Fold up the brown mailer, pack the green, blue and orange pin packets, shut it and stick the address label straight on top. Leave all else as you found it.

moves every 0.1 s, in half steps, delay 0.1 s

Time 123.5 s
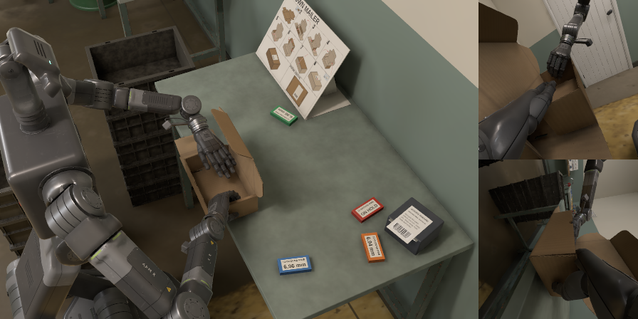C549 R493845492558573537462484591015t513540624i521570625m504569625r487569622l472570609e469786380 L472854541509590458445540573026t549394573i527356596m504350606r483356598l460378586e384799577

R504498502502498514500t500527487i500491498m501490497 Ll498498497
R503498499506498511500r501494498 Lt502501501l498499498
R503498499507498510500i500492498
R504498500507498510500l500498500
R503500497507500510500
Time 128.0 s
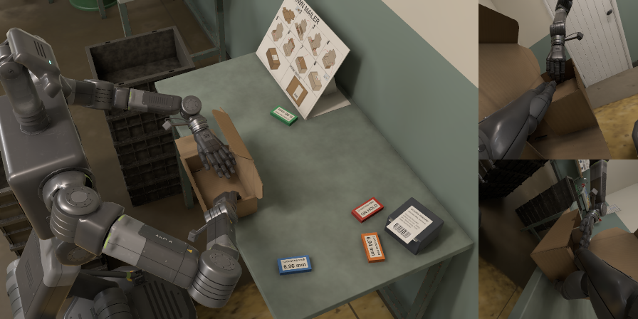C549 R493848491541589520460498592005t513545622i521565624m504565624r488565621l472568609e487766394 L472854540509590458445540573026t549394574i527356596m504350606r483356598l461377583e384799577

R498496510507498503500 Ll497502502
R498496510t505523489 Lt501501500l497502502
Rr500495499 Ll497500500
Lt502501500l497500500
Rr500495498 Ll497500500
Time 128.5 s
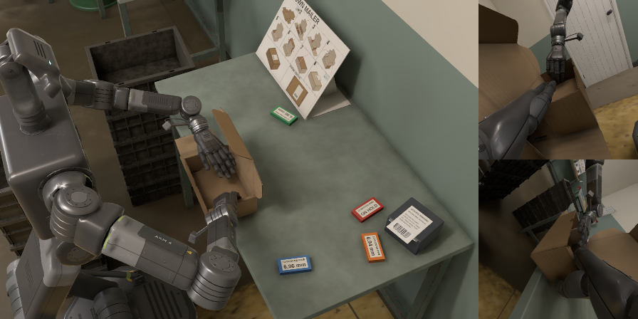C549 R492848491540589523460495591004t513545623i521565624m504565625r488565621l473567609e486766393 L472854540509590458445540573026t549394574i527356596m504350606r483356598l460378585e384799577

Rr500494498 Lt502500500
R498498510503500499500t505521490i500496499r500495498 Ll497499499
R494500508502500490500t504518492i500498499m500494497 Lt502501500
R491500509503502479500t504516494i500499500m500495498r500496499 Lt503502500
R490502508504504473500t504514494i500501500
R490502507505504471500m500496498 Lt505502500l496498497
